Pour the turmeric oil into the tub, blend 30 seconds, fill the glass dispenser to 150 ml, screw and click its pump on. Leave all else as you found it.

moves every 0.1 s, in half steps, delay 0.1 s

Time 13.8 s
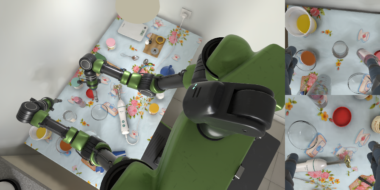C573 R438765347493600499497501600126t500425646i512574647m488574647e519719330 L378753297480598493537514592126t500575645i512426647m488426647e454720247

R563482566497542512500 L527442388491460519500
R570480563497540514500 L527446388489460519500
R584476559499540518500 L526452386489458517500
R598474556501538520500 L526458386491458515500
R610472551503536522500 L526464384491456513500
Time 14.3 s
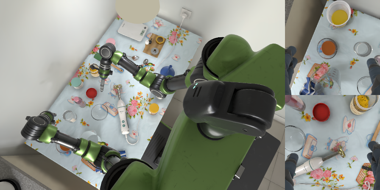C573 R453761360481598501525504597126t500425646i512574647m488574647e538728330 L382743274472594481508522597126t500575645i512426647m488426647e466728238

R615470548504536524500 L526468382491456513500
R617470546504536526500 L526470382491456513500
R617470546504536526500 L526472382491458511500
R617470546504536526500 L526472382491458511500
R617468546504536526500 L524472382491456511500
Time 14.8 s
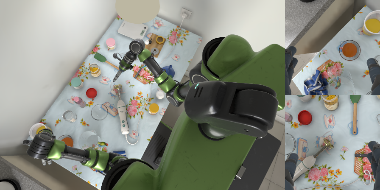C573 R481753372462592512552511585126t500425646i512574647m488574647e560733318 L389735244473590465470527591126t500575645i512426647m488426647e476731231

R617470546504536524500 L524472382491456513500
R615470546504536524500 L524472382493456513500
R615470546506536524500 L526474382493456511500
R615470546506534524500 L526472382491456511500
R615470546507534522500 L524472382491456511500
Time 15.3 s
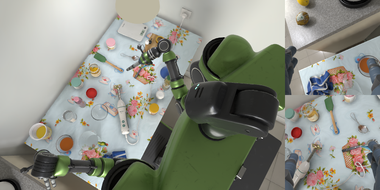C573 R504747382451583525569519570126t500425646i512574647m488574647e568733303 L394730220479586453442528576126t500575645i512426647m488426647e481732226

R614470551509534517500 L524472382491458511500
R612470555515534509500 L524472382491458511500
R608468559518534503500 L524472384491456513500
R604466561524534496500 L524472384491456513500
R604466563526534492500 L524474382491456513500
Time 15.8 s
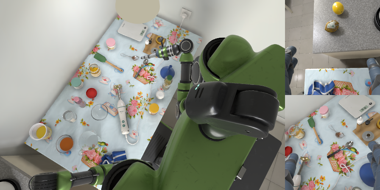C573 R530739396455574549585517551126t500425646i512574647m488574647e565733298 L400723191491581442416525548126t500575645i512426647m488426647e482733223

R605466565525534488500 L524480384491458513500
R605466567525534488500 L525486386489458513500
R596466564525532490500 L525496390487460513500
R588472556523530490500 L525504392485462515500
R571476545518524493500 L527510394483462517500
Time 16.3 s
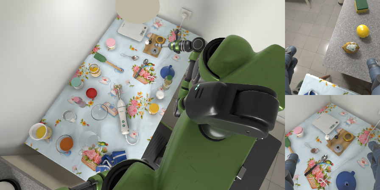C573 R552731411475566571595503530126t500425646i512574647m488574647e563733302 L405722166502575434403518517126t500575645i512426647m488426647e483733220

R552484531512518493500 L525514396483462517500
R531490518508510495500 L525514396481462517500
L523516396481462515500
L524514402483464515500
L520514410485468515500
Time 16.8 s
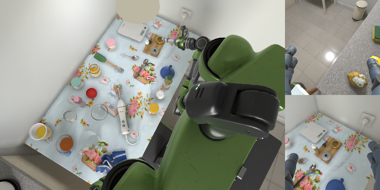C573 R557730414481563575597500525126t500425646i512574647m488574647e563733303 L411725143514567427401506486126t500575645i512426647m488426647e485733219

L517510429489474513500
L513508449491482509500
L508504471494490504500
hold
L502498496498498500500
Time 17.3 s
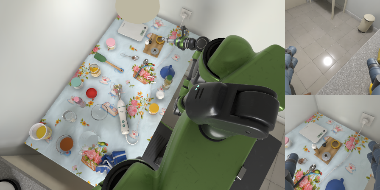C573 R557730414481563575597500525126t500425646i512574647m488574647e563733303 L413726134519564426403500475126t500575645i512426647m488426647e484733218

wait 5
L504498500
R504498500
hold
hold
R502500500
hold
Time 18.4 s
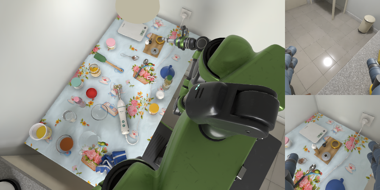C573 R558729414481563575597500525126t500425646i512574647m488574647e563733303 L413726134519564426403500475126t500575645i512426647m488426647e484733217

B500499499
B502496492
B506491479
B509484465
B512478453
B514472442
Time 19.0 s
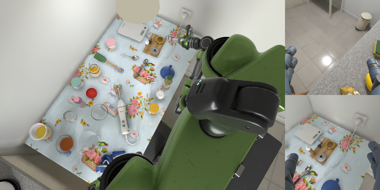C573 R570729418487563577599499517126t500425646i512574647m488574647e569733309 L405726149514564425402500482126t500575645i512426647m488426647e482733231

B516468434
B517466428
B518465426
B518465426
B517467429
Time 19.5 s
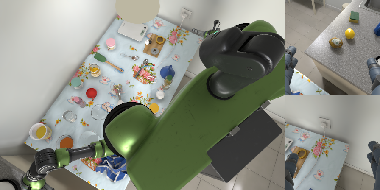C573 R622730427509563577599500489126t500425646i512574647m488574647e587733321 L387726216492564424401500511126t500575645i512426647m488426647e483733269

B515470434
B513473443
B511478453
B509484466
B505491479
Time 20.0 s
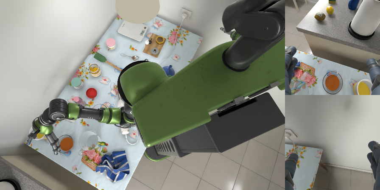C573 R659730423524563574595500469126t500425646i512574647m488574647e603733326 L387725263477564427405500530126t500575645i512426647m488426647e491733295

hold
hold
hold
hold
hold
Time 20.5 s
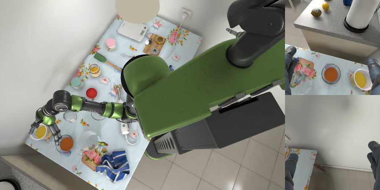C573 R660729421525563574595499468126t500425646i512574647m488574647e604733326 L386726265476564427405500532126t500575645i512426647m488426647e491733297

hold
hold
hold
hold
hold
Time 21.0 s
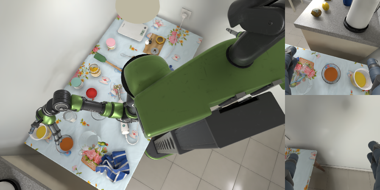C573 R660730422525563573595500468126t500425646i512574647m488574647e604733326 L386726266476564427405500532126t500575645i512426647m488426647e491733297

R502504498 L502504498
R502514500e500514500 L502514500e500514500
R502530500e500530500 L502528500e500530500
R502544498e500544500 L502544500e500544500
R500556498e496548498 L502554498e504550500
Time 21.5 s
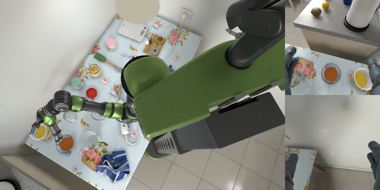C573 R660733422525563573595500468126t500425646i512574647m488574647e604738326 L386729266476564427405500532126t500575645i512426647m488426647e492737297

R500558498e496550496 L500558498e504550500
R500556498e498550498 L502556498e504550500
R502552498e500550500 L502552498e502550500
R502550500e500550500 L502550498e500550500
R502550500e500550500 L502548498e500550500
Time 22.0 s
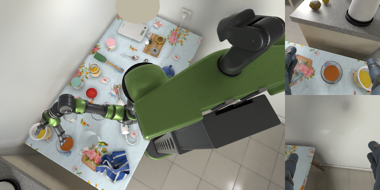C573 R660746422525563573595500468126t500425646i512574647m488574647e603749325 L386742266476564427405500532126t500575645i512426647m488426647e492748297

R502548500e500550500 L502548500e500550500
R502546498e500550502 L502546500e498550500
R502548498e500550500 L500548500e498550500
R502548498e500550500 L500548498e498550500
R502548498e500550500 L502548498e498550500
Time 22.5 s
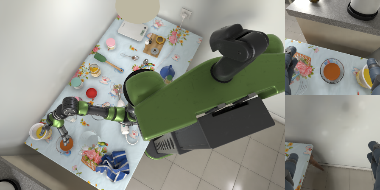C573 R660758422525563573595500468126t500425646i512574647m488574647e603760325 L386754266476564427405500532126t500575645i512426647m488426647e492759297

R502546498e502550502 L502546498e498550500
R502540500e504550504 L502540498e496550500
R500528500e506542504 L502528498e492542501
R500514500
hold
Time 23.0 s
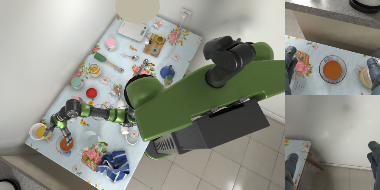C573 R660766422525563573595500468126t500425646i512574647m488574647e604770326 L387762266476564427405500532126t500575645i512426647m488426647e491769297

R502502498 L500500500
hold
hold
hold
L494494496
L487490493
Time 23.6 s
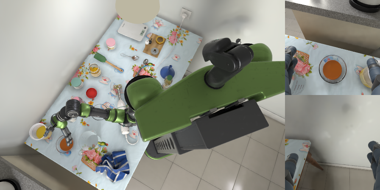C573 R660766422525563573595500468126t500425646i512574647m488574647e604770326 L386762266476564427405500532126t500575645i512426647m488426647e491769297

L480494495500502500500
L478508499500504500500
L483536511500506500500
L489562523500506500500
L504588534500506500500
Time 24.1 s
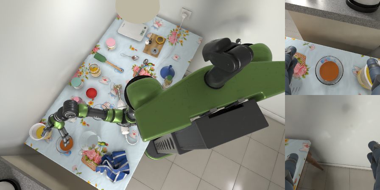C573 R660766422525563573595500468126t500425646i512574647m488574647e604770326 L382765266474564428406500534126t500575645i512426647m488426647e490769297

L517598539500506500500
L527596538502506502500
L530582534
L528562524500504500500
L519540515500502500500
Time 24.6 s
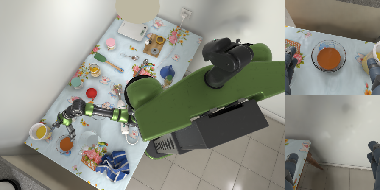C573 R660766422525563573595500468126t500425646i512574647m488574647e604770326 L386785275471564429407500537126t500575645i512426647m488426647e502770297

L511522507
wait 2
L502498498
hold
L502500498
L498510494
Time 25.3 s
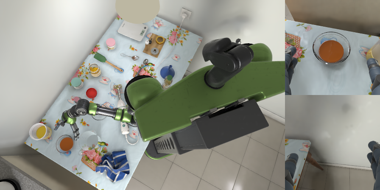C573 R660766422525563573595500468126t500425646i512574647m488574647e604770326 L388789276471564429408500538126t500575645i512426647m488426647e504770296

L495522488
L490540477
L488558465
L483568455
L481568449
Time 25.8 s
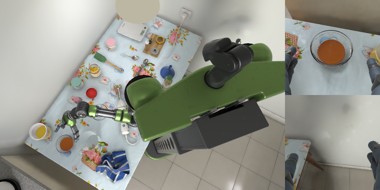C573 R660766422525563573595500468126t500425646i512574647m488574647e604770326 L385798271471564429408500538126t500575645i512426647m488426647e503770296

L481554449
L483538455
L488524467
L493514478
L497506488
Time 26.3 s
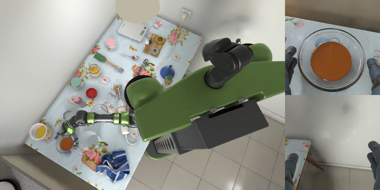C573 R660766422525563573595500468126t500425646i512574647m488574647e604770326 L382807262471564429407500538126t500575645i512426647m488426647e501770296

L498500494
L500498498
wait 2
Lt500495500i500505500m500505500
hold
Lt500495500i500505500m500505500
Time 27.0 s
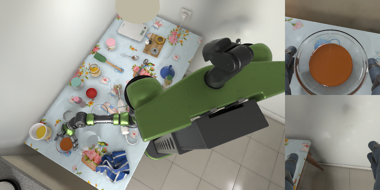C573 R660766422525563573595500468126t500425646i512574647m488574647e604770326 L382807261471564429408500538126t500572646i512429647m488429647e500770296

Lt500496500i500504500m500504500
Lt500495500i500505500m500505500
Lt500496500i500504500m500504500
Lt500496500i500504500m500504500
Lt500496500i500499500m500504500
Lt500501500m500504500
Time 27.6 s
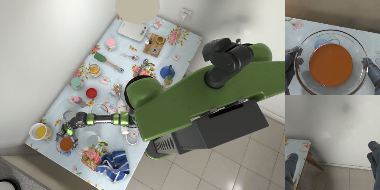C573 R660766422525563573595500468126t500425646i512574647m488574647e604770326 L382807261471564429408500538110t500564646i512434647m488440647e500770296

Lm500504500
Lm500504500
Lm500504500
Lm500504500
Lt500493501i500506501m500504500
Lt500484502i500512502m500510501
Lt500477502i500517502m500516501
Lt500480502m500517501
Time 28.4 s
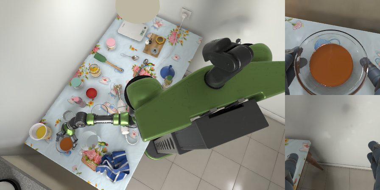C573 R660766422525563573595500468126t500425646i512574647m488574647e604770326 L381807261471564429408500538102t500560646i512437647m488444647e500770296

L500494498t500480501i500519502m500520500
L502486498i500520502
L500472498
L502456500
L502438500
L500424504500502500500
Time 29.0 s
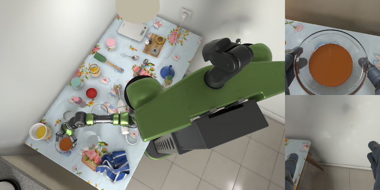C573 R660766422525563573595500468126t500425646i512574647m488574647e604770326 L382801261471564429408500538101t500559646i512437647m488444647e500770296

L495412510500506500500
L489412521500512500500
L484418531500518500500
L477432544500524500500
L470446556500530500500
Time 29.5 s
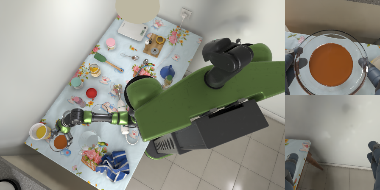C573 R660766422525563573595500468126t500425646i512574647m488574647e604770326 L379784265465564432411500546101t500559646i512437647m488444647e497770296

L462460569500538500500
L459470575500542500500
L457476579500544500500
L455478579500546500500
L455482581500546500500
